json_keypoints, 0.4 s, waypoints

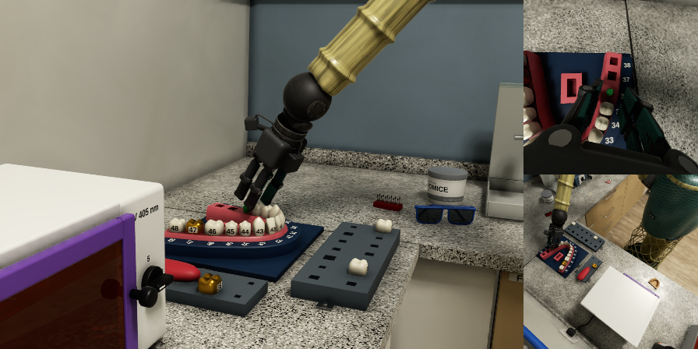R 883 -215 85, 51 3 -86, 6 -100 0, 37. Base. Camera 117 578 380, 67 -71 -23, -72 -69 2
{"arm": {"points": [821.9, -218.7, 188.2, 881.0, -186.8, 84.7, 884.2, -244.0, 84.7]}, "base": [0.0, 0.0, 0.000]}

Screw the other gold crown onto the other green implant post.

{"arm": {"points": [792.6, -147.4, 226.0, 851.8, -131.5, 119.0, 839.1, -187.3, 119.0]}, "base": [0.2, 0.0, 0.000]}
